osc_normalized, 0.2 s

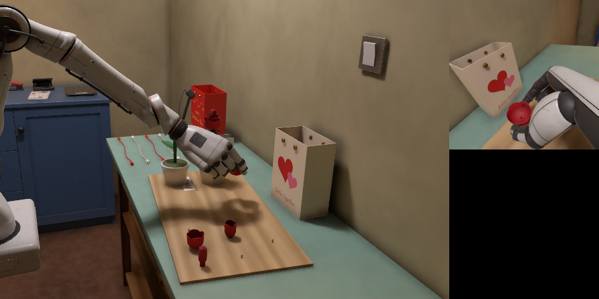R 742 -68 126, 67 20 -71, 29 -96 0, 28, tips 22 32 176, 21 100 178, 9 62 90, -14 59 80, -31 59 73. Camera 193 -1156 611, 40 85 -33, 91 -42 4

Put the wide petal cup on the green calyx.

[-0.163, 0.160, 0.187, 0.000, -0.010, -0.042, 0.80, 0.000, 0.000, 0.000, 0.000, 0.000, 0.000, 0.000, 0.008, -0.006, 0.000, 0.010, -0.005, 0.000, 0.000, 0.000]
